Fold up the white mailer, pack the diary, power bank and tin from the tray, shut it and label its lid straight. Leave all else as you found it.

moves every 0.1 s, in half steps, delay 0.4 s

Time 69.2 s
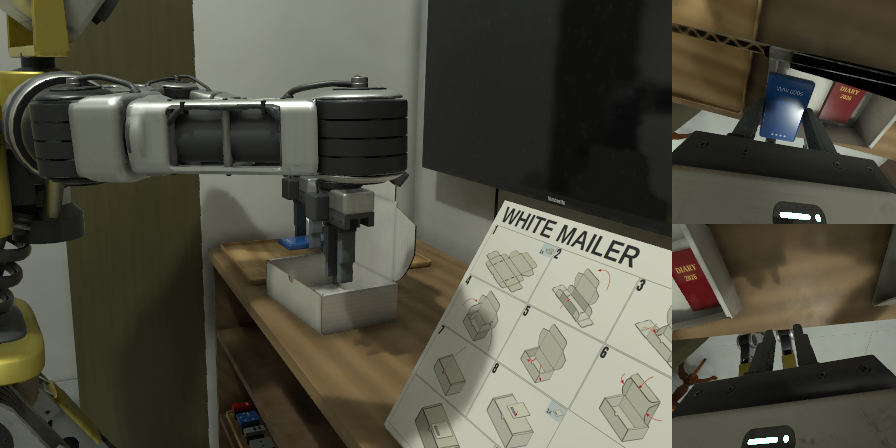C513 R500571478500600500546500411026e503513406 L489579549500600500545501411054e427517580

L500552500
L500534500
L499520502
L499510502500500500511
hold
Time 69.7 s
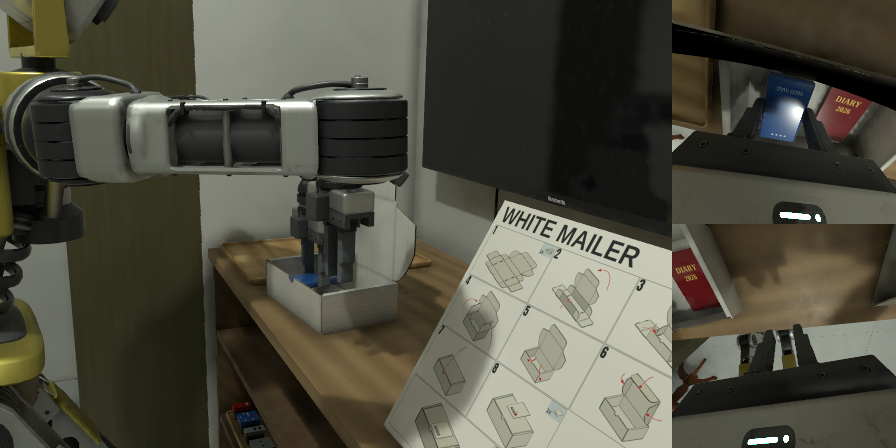C513 R500571478500600500546500411026e503513406 L491597545500600500546500411054e429525577

hold
L500500500
hold
hold
L500472500
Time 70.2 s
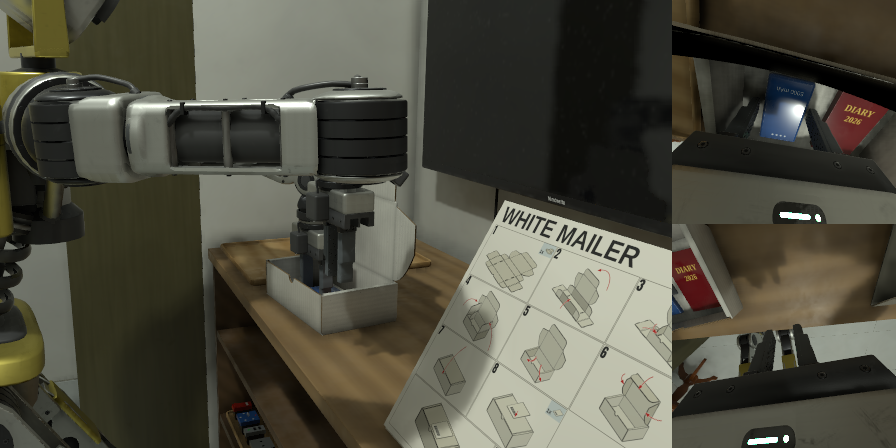C513 R500571478500600500546500411026e503513406 L491601545500600500546500411065e429527577

L500440500
L500414500
L498404503
Re500502500 L489408526500496497500e475450524
L476424551498492496500
L463450572497490493500
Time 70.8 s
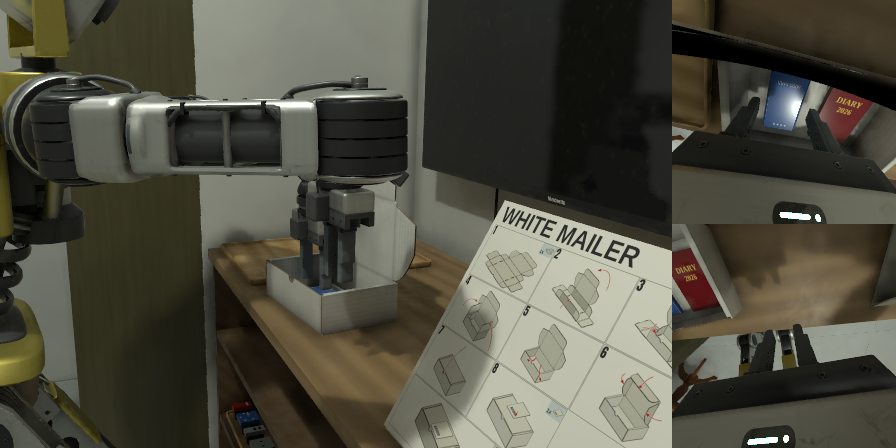C513 R500571478500600500546500411026e503513406 L491589545500600500546500411065e428522579

L457470587499490492497
L461484595500498493500
L468494600501506491500
L485506600504516491500e448500522
Re500498500 L508510599508524489500
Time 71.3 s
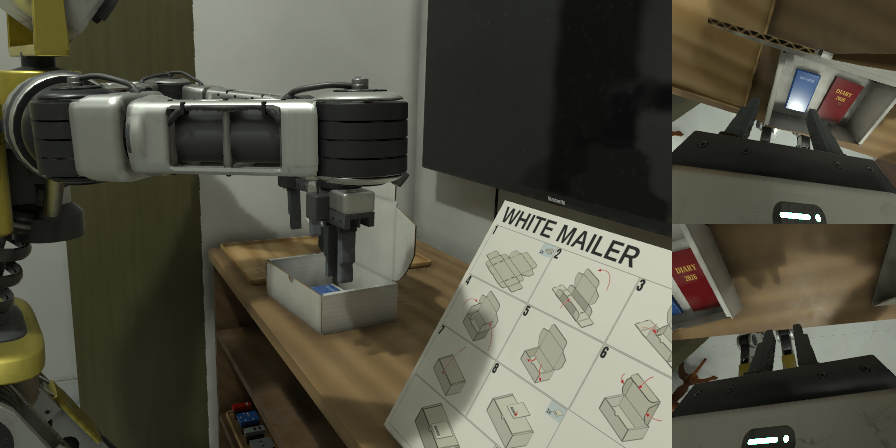C513 R500571478500600500546500411026e503514406 L484571560506600499552496415062e414513589

L542500589509522487500
L570490574510514485496
L589488558510508485500
L596496544510506485500
L586528517509506487500
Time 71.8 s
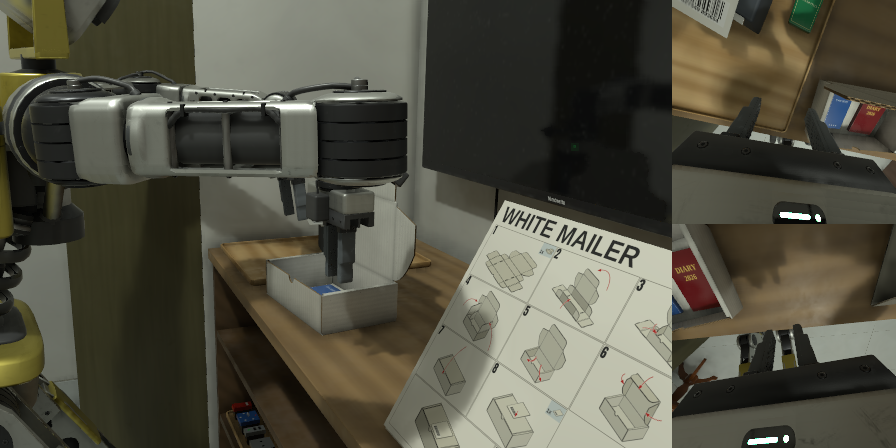C513 R500570478500600500546500411026e503513406 L484571587516599501538495408062e403514594

L571556490509508487500
L549562476507508490500
L529552477505504493500
L513530485502502497500
hold
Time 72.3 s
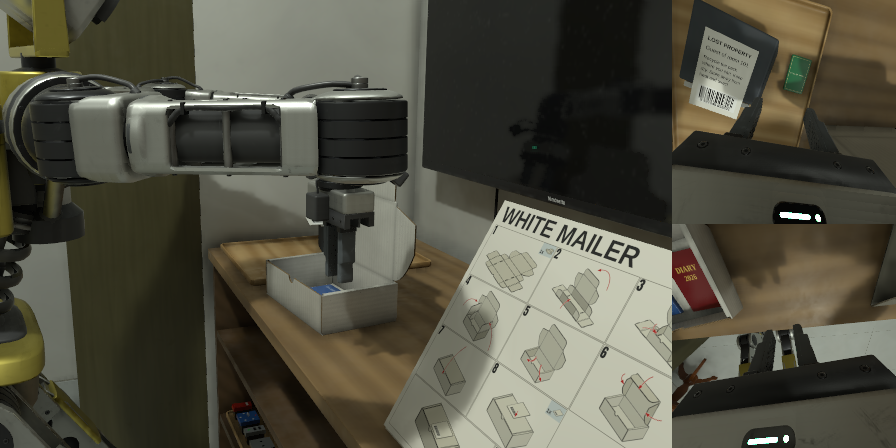C513 R500571478500600500546500411026e503513406 L506576596529596508530499405058e418518587

hold
L501500498
hold
L506512502
L513534509
L519552511e526522477
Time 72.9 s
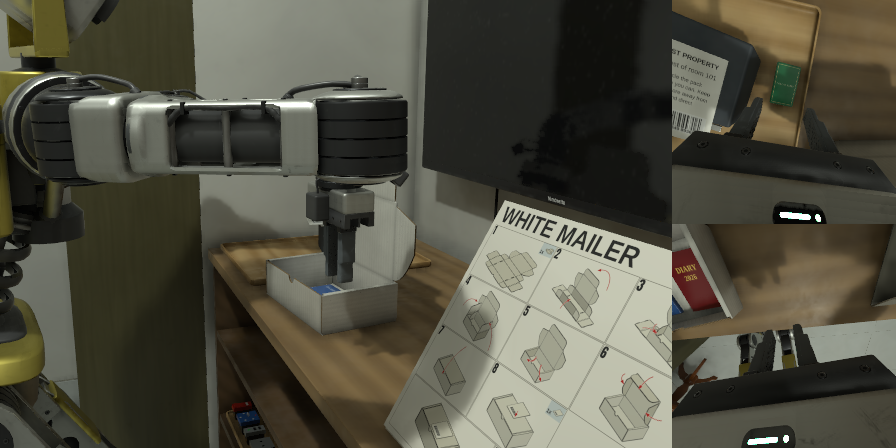C513 R500571478500600500546500411026e503513406 L510583592531595509528500404058e421522585

L519558511e527524473
L519550508
L514540505
L510526503
L506516502
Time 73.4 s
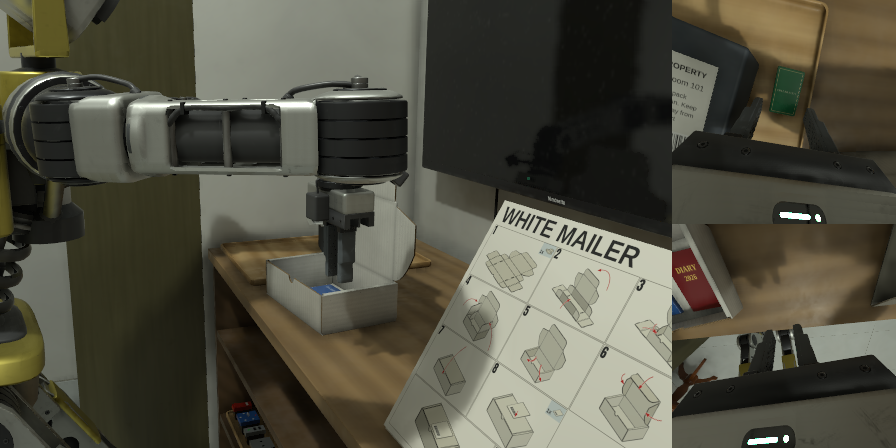C513 R500570478500600500546500411026e503513406 L514593594531595509528500404058e426527580

hold
hold
L499500502500500500471
hold
hold
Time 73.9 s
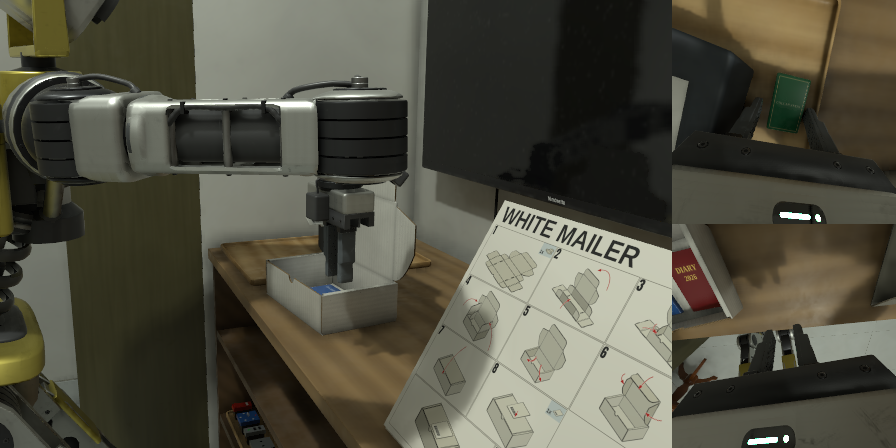C513 R500571478500600500546500411026e503513406 L516599595531595509528500404058e430531575

hold
L500496500
L500478500
L500458500
L500452500
L500458500
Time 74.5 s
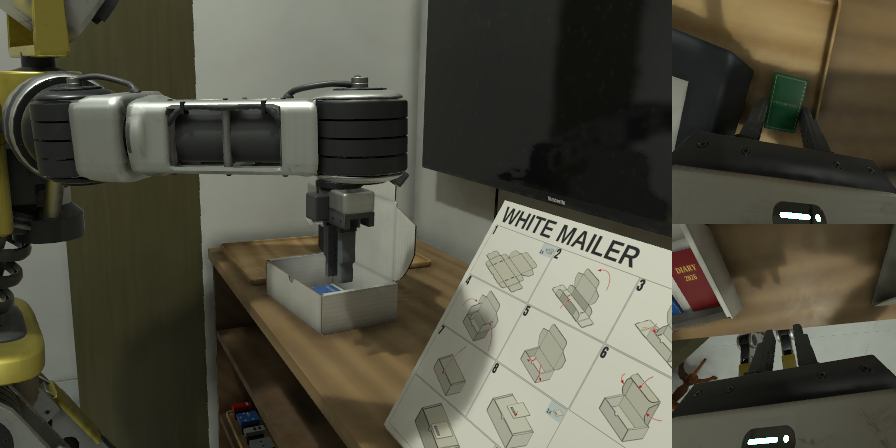C513 R500571478500600500546500411026e503513406 L516599595531595509528500404043e430531575

L500474500
hold
hold
hold
L488474499502500501500
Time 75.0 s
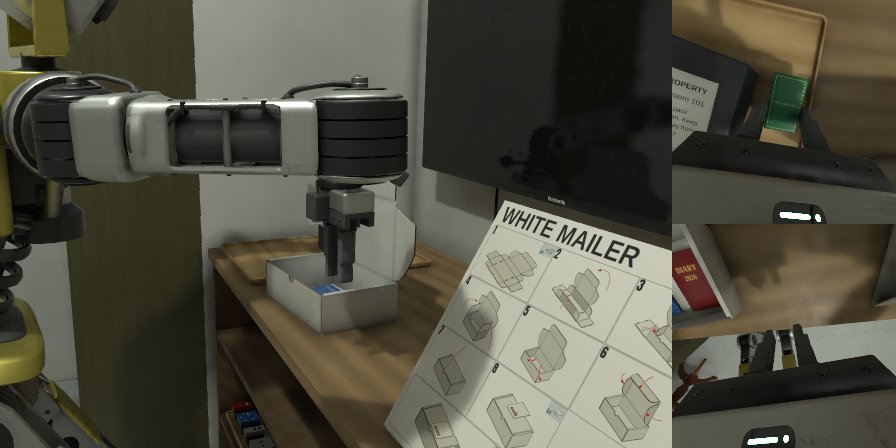C513 R500570478500600500546500411026e503513406 L516589595531595509528500404043e428526578

L476444500500498503500
L464418502499496504500e470450532
L458406500500496507500
L454402496500496507500
L451404490498494506500
L447410477498494506500
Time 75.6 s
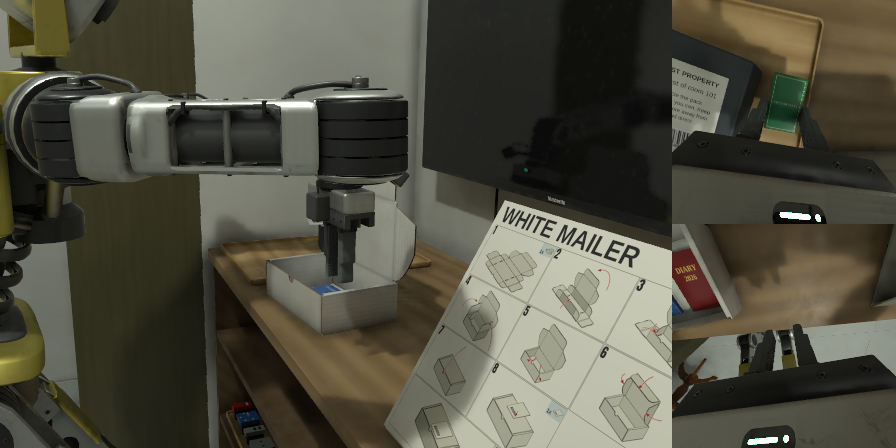C513 R500571478500600500546500411026e503513406 L512581595530595510529500404043e423519583

L444418462499494504500e457454519
L439436441499492502500
L436456427497490500500
L440476415496490499500
L446494407495492497500
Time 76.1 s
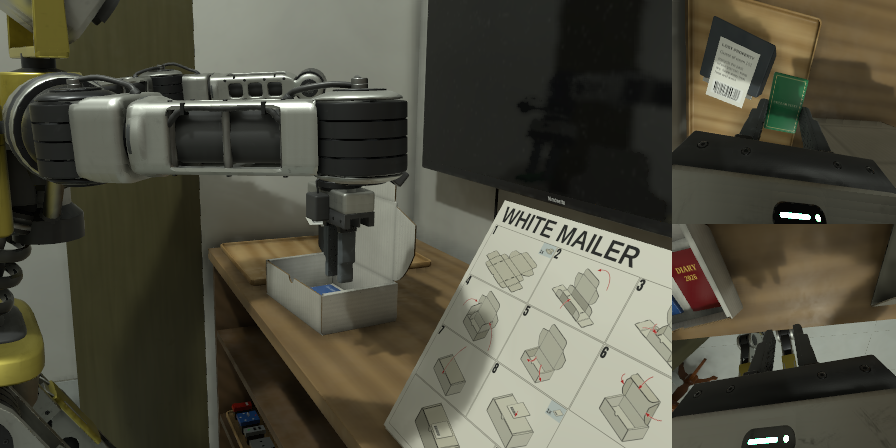C513 R500571478500600500546500411026e503513406 L499555592525596511534502406043e412506590

L453508400493496495500e484496506
L464522398491500496500e497498500
L482538398485506494500
L498552400480512493500
L515560407485512494500
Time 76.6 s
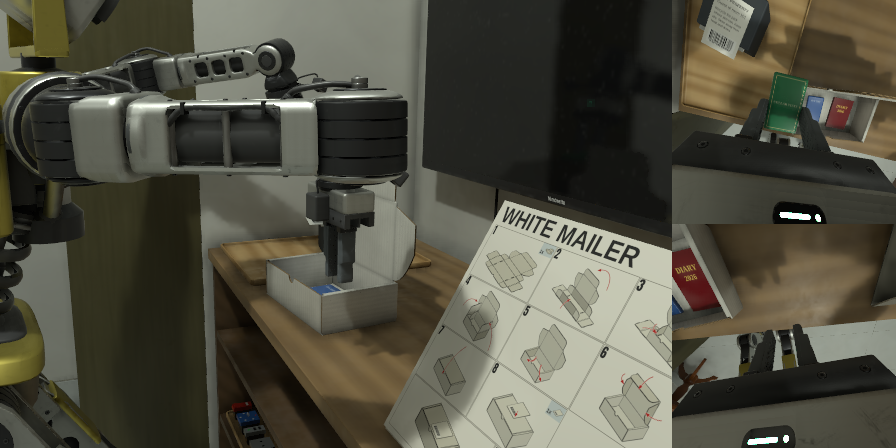C513 R500571478500600500546500411026e503513406 L483547570526596511541499409043e403503593

L530562413492508494500
L545558419500500497500
L555554426509492501500e595514443
L561554435518486503500e598504428
L562554444520484502500
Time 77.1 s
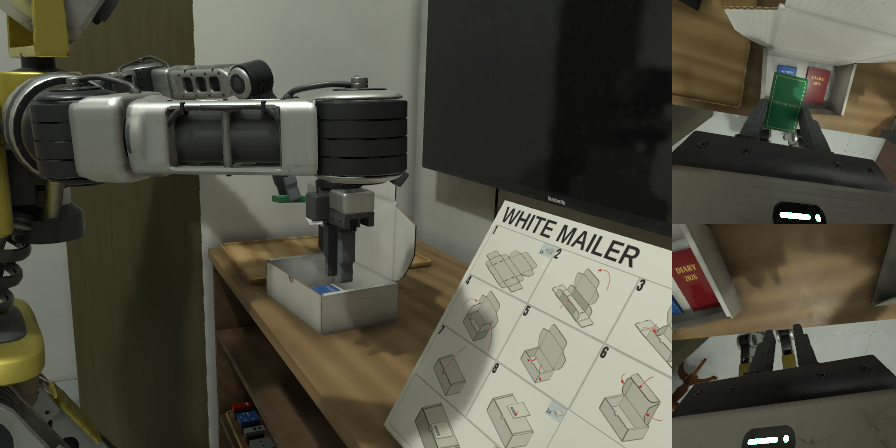C513 R500570478500600500546500411026e503513406 L481559543532595497534486407043e411510591

L548564460516486502500
L529578477509492501500
L513584492
L503580500501498498500
L499562502e503528492
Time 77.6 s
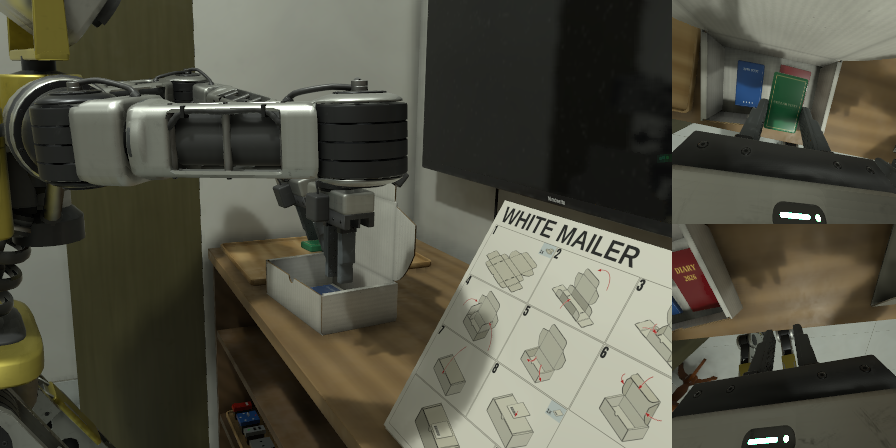C513 R500571478500600500546500411026e503514406 L497575525530595511543497410043e435514572

L500540500
L500522500
L499512502500500500511
hold
hold
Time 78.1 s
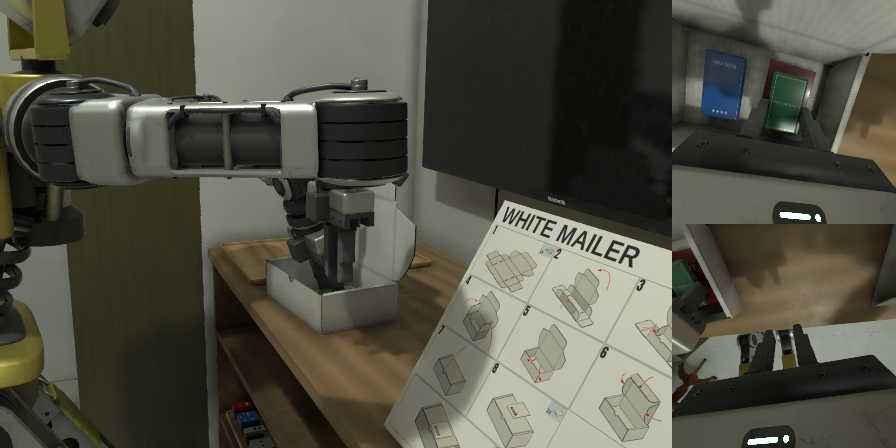C513 R500570478500600500546500411026e503513406 L499595523529594515546500411043e438524567

hold
L500500500
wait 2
L500474500
L500446500500500500497
L501422506
L502410511500500503488e493448513
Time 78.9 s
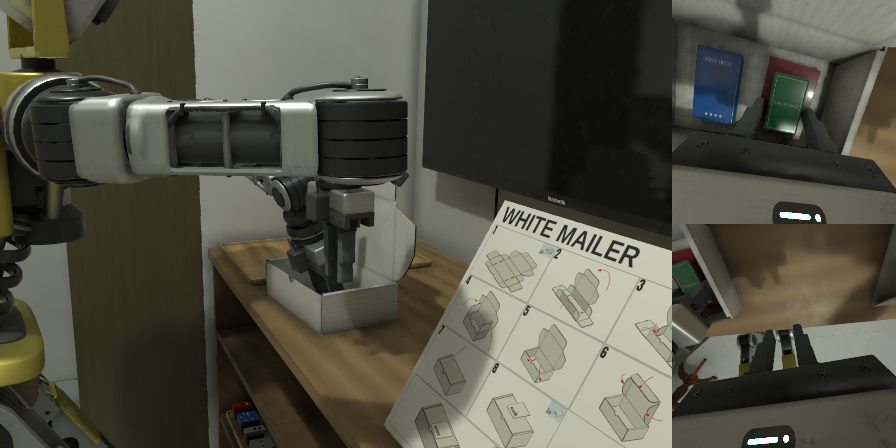C513 R500571478500600500546500411026e503514406 L499597523529594515546500411054e438525567

L505406521498500506500e492448511
L506406529498500506487e485452514
L506410536497500508500e481454516
L505410538497500508487e485458511
L506406536495500507500e487458508
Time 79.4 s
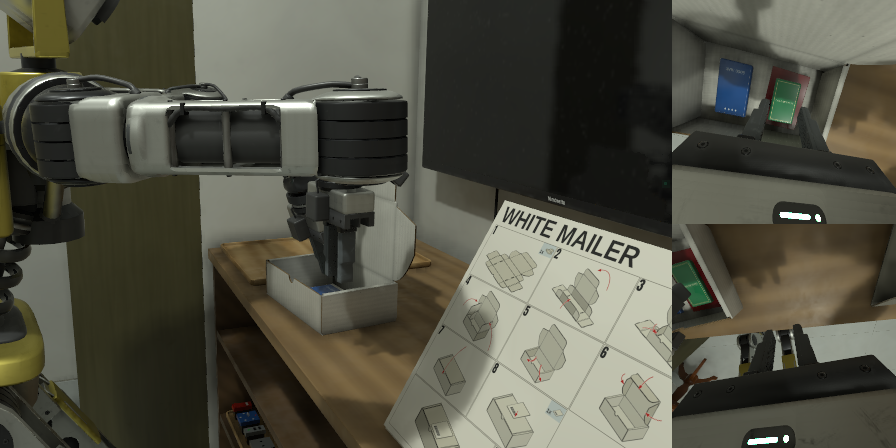C513 R500570478500600500546500411026e503513406 L500579525528595515546500411040e436514570

L506410539495500507492e490462503
L511412540497500508500e492462497
L516414539498500506495
L533424536498500506500
L547442534497500508500
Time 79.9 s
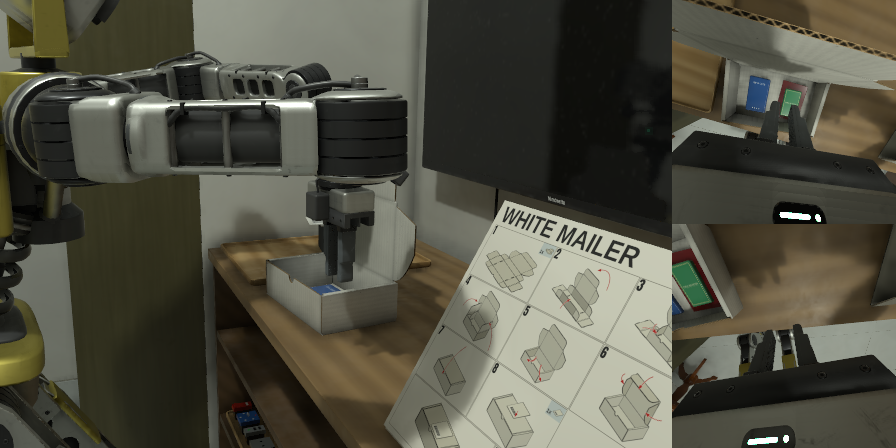C513 R500570478500600500546500411026e503513406 L501553535522597511546500411003e432502573

L543482526
L528514515
L510524507
L497516498
L484512491502498497500
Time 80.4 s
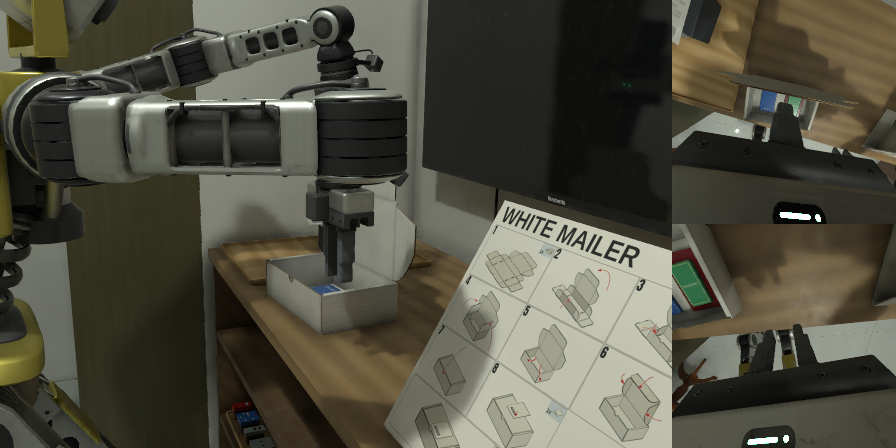C513 R500571478500600500546500411026e503513406 L509533545516598508546500411000e436496566

L475516487503500492500
L470520483505500489500
L466526483507500487500e471500533
L464532482505500489500
L464538482505500493500
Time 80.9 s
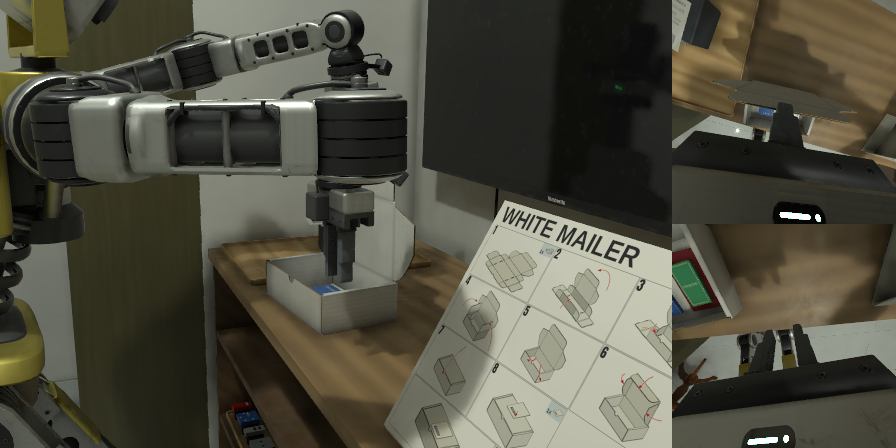C513 R500570478500600500546500411026e503513406 L509537545518598509546500411000e434497569

L467550484502500497500
L473562486502500497500
L480572490503500495500
L487568493503500495500
L500568500502500497500
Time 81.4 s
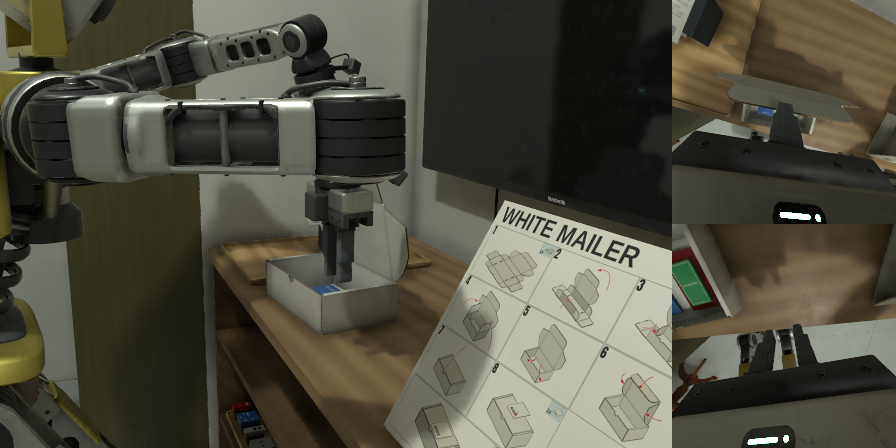C513 R500570478500600500546500411026e503513406 L500539540530594515546500411000e427497577

L509564504
L495522497e498504503
R502500501500496500500 L471472489498502503510e489480505
R511496505500480500500 L455442497499512509507e476470513
R525490513500462500504 L448438517501526516500e462470522
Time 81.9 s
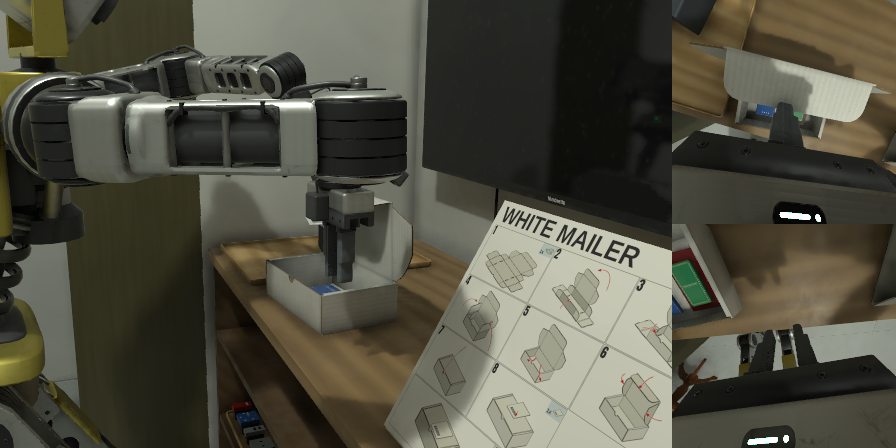C513 R500570478500600500546500411026e503513406 L497556538534593518546500411000e427505579

R535486520500446500500 L454454551502546521507e450484533
R540484523500434500500 L461478578504560525514
R544484524500430500500 L472494591504566525500
R544486524500430500505 L482502588505568523507
R544486524500430500500 L494508584505570521500
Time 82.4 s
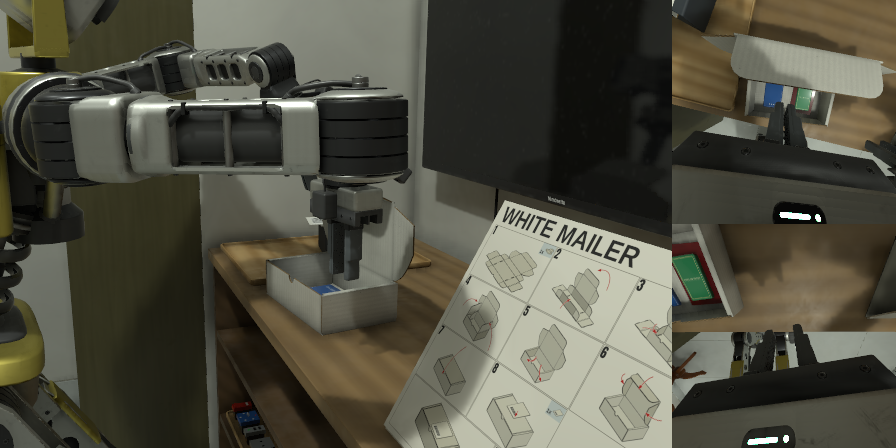C513 R504569480500600500563500422030e504513408 L487546540528595513533504406004e419499584

R544484524501428498503e505492531 L505516582504570518507
R544484524501428498500e503488530 L519526580501570516500
R546484528501430498500e503488537 L529534577501570513507
R555486540500432500500 L533540575501572513500
R561488549500440500500 L534540569502568511500
